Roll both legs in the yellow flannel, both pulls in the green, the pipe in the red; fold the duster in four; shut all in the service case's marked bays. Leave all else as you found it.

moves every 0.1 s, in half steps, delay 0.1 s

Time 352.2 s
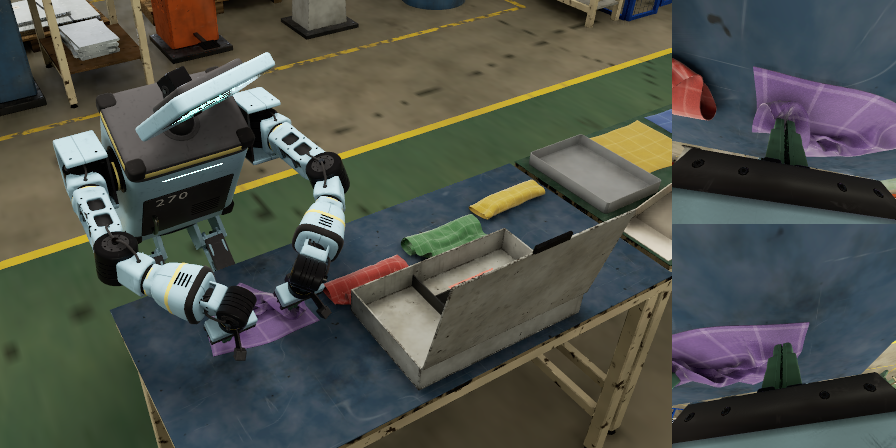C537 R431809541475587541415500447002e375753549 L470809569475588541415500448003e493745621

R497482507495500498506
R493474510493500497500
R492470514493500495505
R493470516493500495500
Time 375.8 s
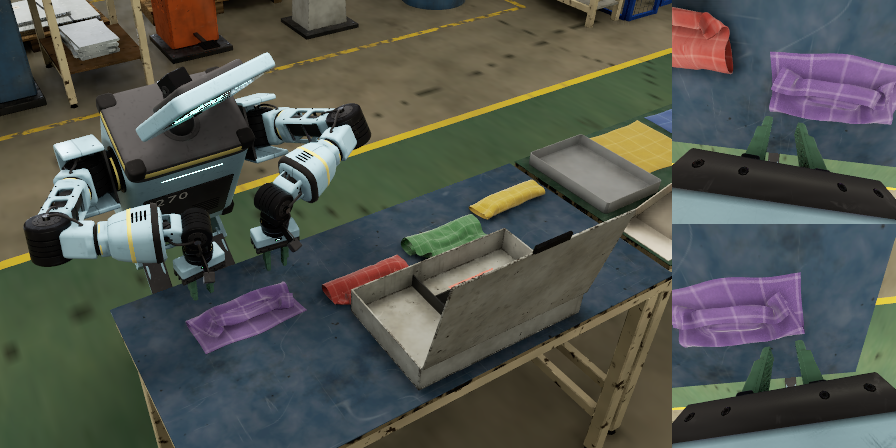C537 R417789558493599510423501437032e345733542 L460789585495599511409500460033e507721640

R502518505497466497497 L496516500498534499497e496504494
R503518503497464497500e504504500 L496518500496536498500
R503516503497464497500 L495518502495538498500
R503516503495462496500 L495518502496538498500
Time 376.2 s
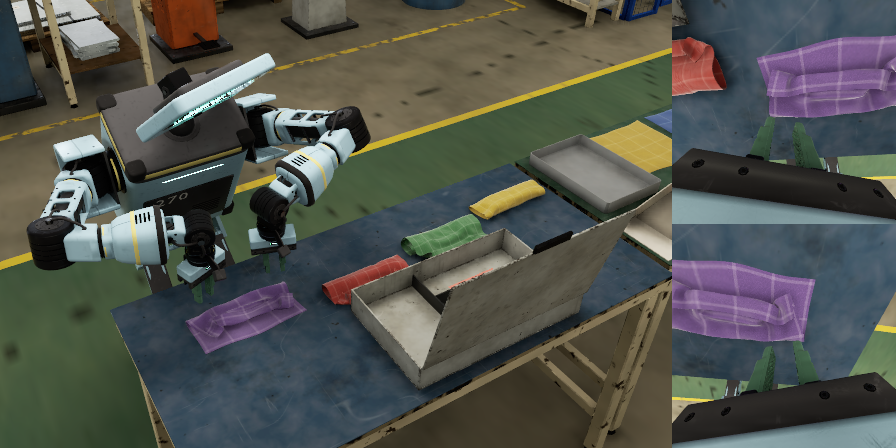C537 R418793559493600506441500419026e346735542 L460793585499600510401500484027e506722638

R502520505496462498495 L496518500496538498495
R503520503496464498500 L496518500496536498500
R505518504497464497500 L496518500496536498500
R504516506497466497500 L496518500496534498500e501504498
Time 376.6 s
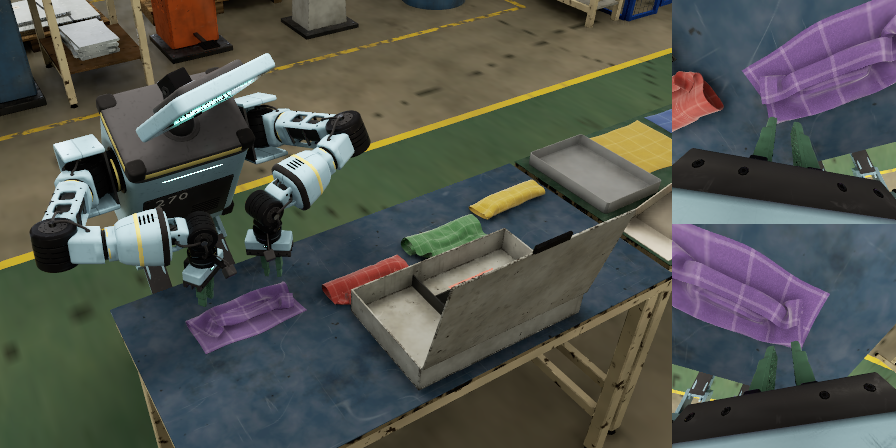C537 R418797560494600501466498406021e347737542 L458797585502600506401502512022e506725637

R502516505497468497500 L496516500496530500497
R503516503497470497500 L498514499496530498500
R503516503496470498496 L498514499496530498500
R503514503496470498500e500498500 L496514500498532499500
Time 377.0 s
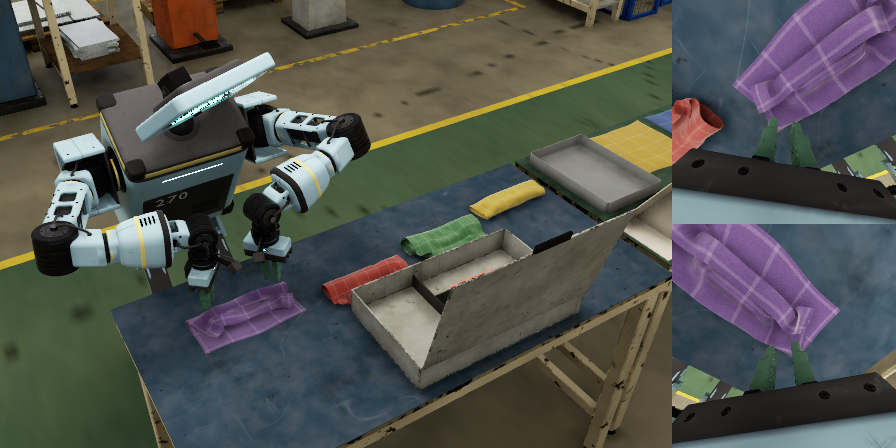C537 R419801561497600497493497400019e347739541 L458800585505600502408504539019e507727637

R502514505497468497500 L496514498496532498500
R504514506497466497500 L496514498496534498500
R504516506497466497500 L496516500496534498497
R505514504496468498500 L496514498496532498500
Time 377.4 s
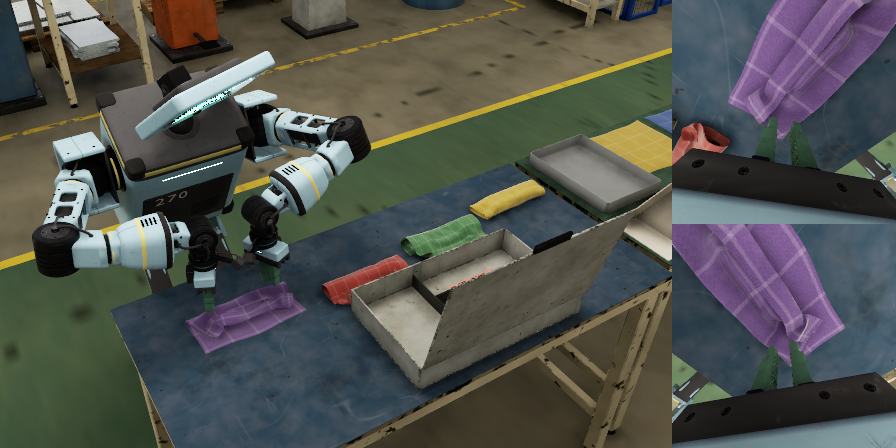C537 R420804562500600494518494402017e347740541 L457804585506600498421506561019e507729637

R503514503496468498497 L496514498496532498496
R502514505497470497500 L496514498498530499500
R502514505497474497500 L496514498498526499500
R503514503498478499500 L496514498498522499500e500500500
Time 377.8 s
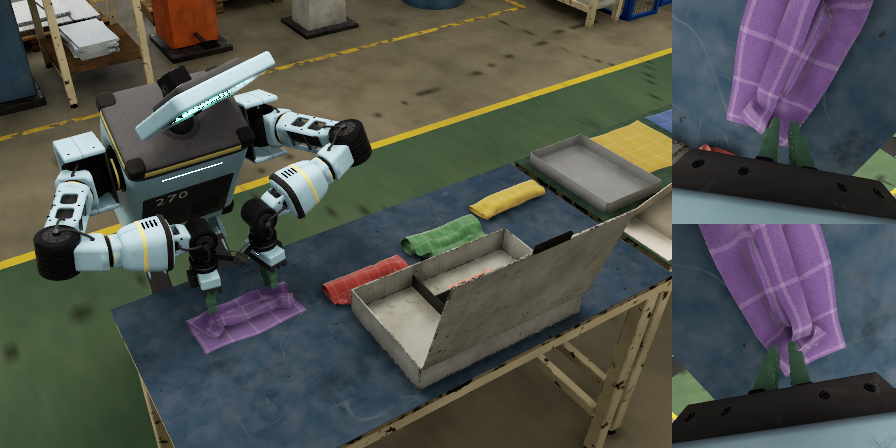C537 R421807563503600492540491409014e347742541 L456807584506600494437509577014e508731636

R501514503498482499500e498500499 L498514499497518501500
R501514503499486497500e500502500 L500512500498514499500
R502512501499492497500 L498512499498508499500
R500518500 L497518501
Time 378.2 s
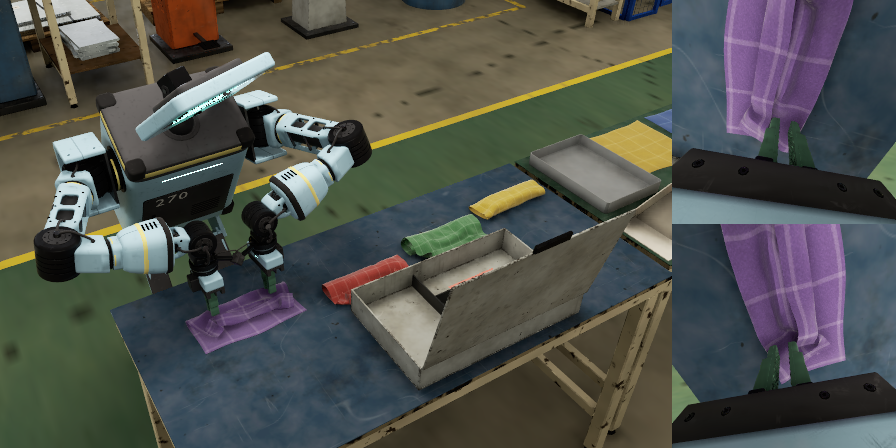C537 R421810564506599491551490415014e347743541 L456809584505599491447510584014e508731636

R501514498 L500514500
R500518500 L502516501500500500500
R499516502500500500497 L500516500
R499512502 L500514500
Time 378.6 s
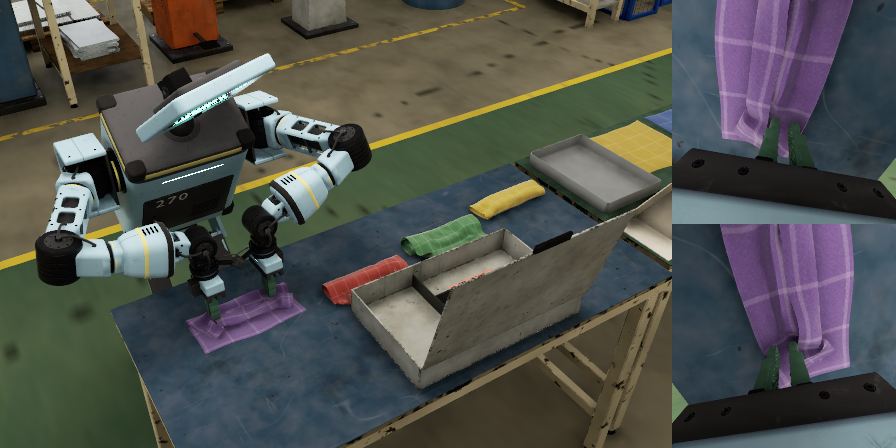C537 R421813564506599491552489415014e347745541 L456813584505599491448510585014e508733636

R500508500500500500509 L501510498500500500506
R502506496502500501500 L503510497502500501500
R505504493503500503512 L504508495504500502514
R506504492505500504500 L505506493504500502500
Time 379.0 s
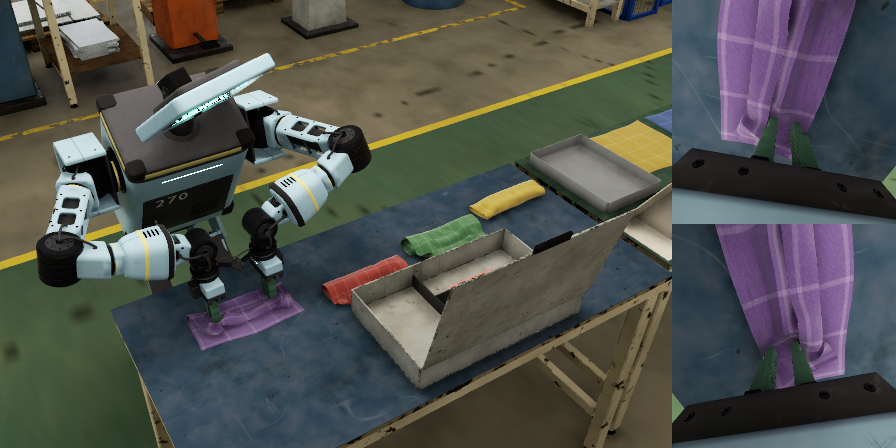C537 R421815563505600492552490415027e348746541 L456815584505600492448509585026e507735635

R504504491504500502511 L506504492503500503511
R505504489502500501500 L508502488504500502500
R508504488504500502513 L507504490504500502513
R508504486 L508502488
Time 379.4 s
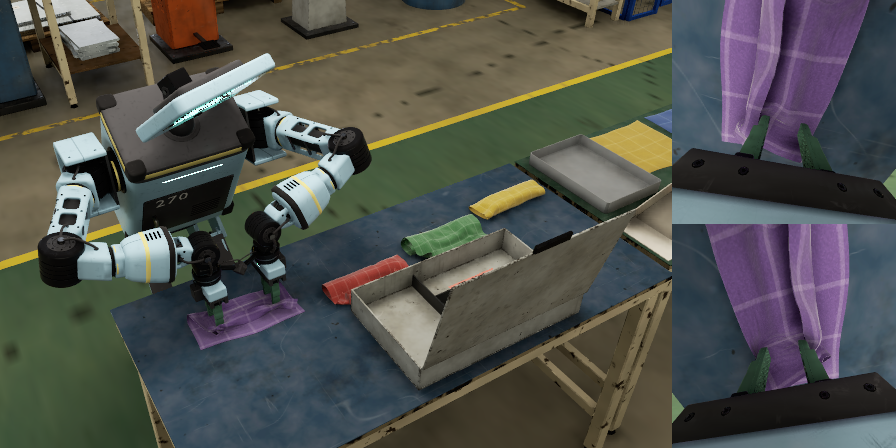C537 R423815562504600495552493415046e348747541 L457815582503600495448506585047e507736635

R508504486502500501513 L509502489502500501513
R508504488 L508502486
R506502485499500502513 L508502486500500500513
R506502485 L508502486500500500500
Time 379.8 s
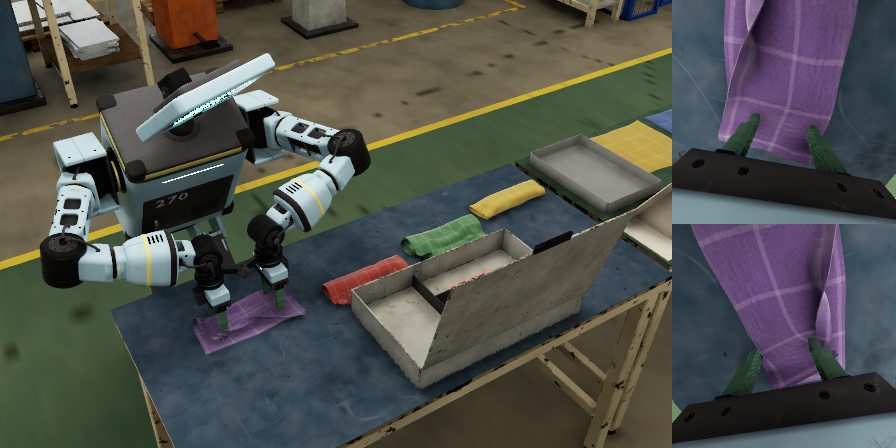C537 R424815559503600496552495415066e349747541 L458815580502600496448504585066e507736634

R508500486502500501511 L508502488500500500511
R508500486 L508502488
R508500488500500500510 L508502488500500500510
R507500490 L507502490
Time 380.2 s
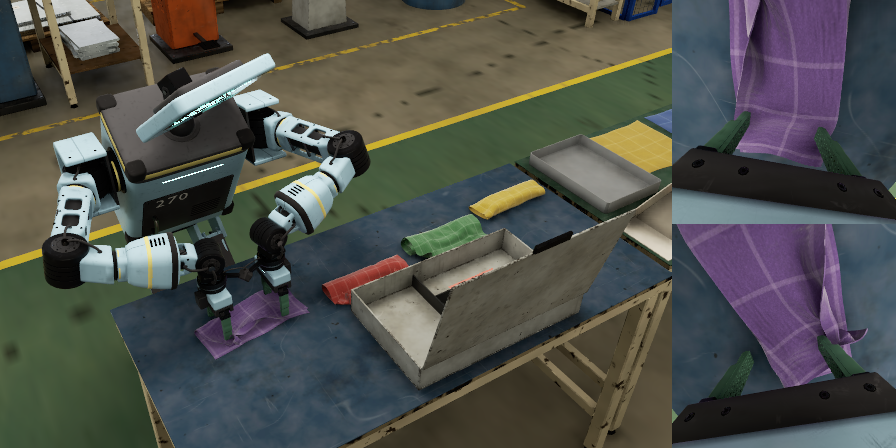C537 R426815556502600497552496415096e350747541 L460815576502600496448504585097e507737634

R506500492500500500507 L506502492500500500507
R506500492 L504502491e495496496
R505500493 L503502493
L502502495498500499497
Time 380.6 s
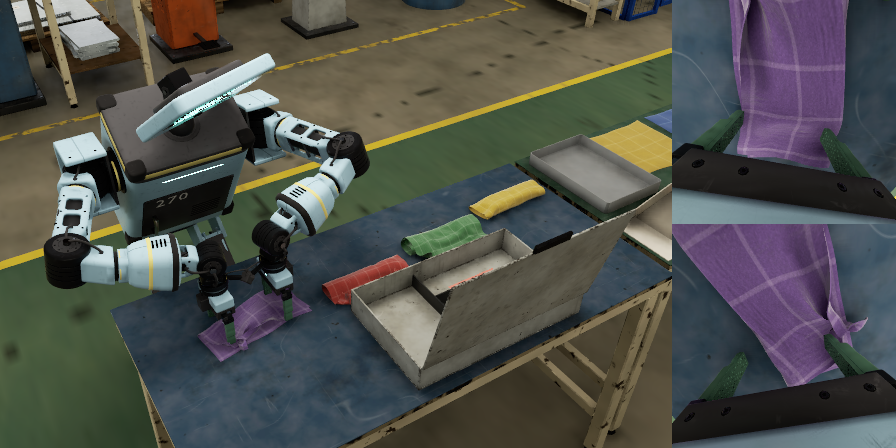C537 R427815554502600497552496415106e351747541 L461815575501600497448503585107e506737633

R501502498
L501502498499500497509
hold
hold
